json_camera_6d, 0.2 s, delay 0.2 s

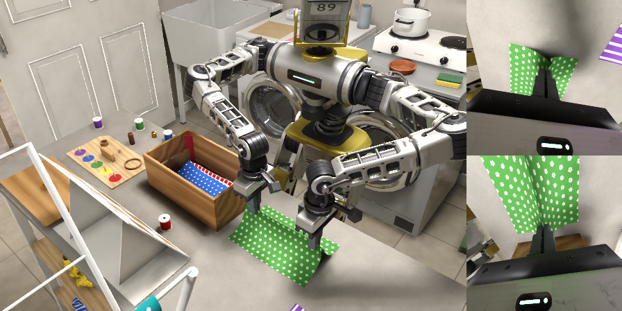R 59 144 1121, 5 80 59, -67 47 -58, 2. L 200 215 1013, 4 80 59, -68 46 -58, 2. Base. Camera 852, -5 -80 -59
{"right": {"position": [0.059, 0.144, 1.121], "rotation": [0.739, 0.372, -0.562, -0.672, 0.466, -0.576], "gripper": 0.002}, "left": {"position": [0.200, 0.215, 1.013], "rotation": [0.736, 0.376, -0.563, -0.676, 0.460, -0.576], "gripper": 0.002}, "base": [0.000, 0.000, 0.000]}

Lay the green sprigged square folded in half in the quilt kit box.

{"right": {"position": [0.057, 0.111, 1.097], "rotation": [0.739, 0.373, -0.560, -0.672, 0.466, -0.576], "gripper": 0.004}, "left": {"position": [0.198, 0.183, 0.988], "rotation": [0.736, 0.375, -0.564, -0.676, 0.462, -0.574], "gripper": 0.004}, "base": [0.000, 0.000, 0.000]}
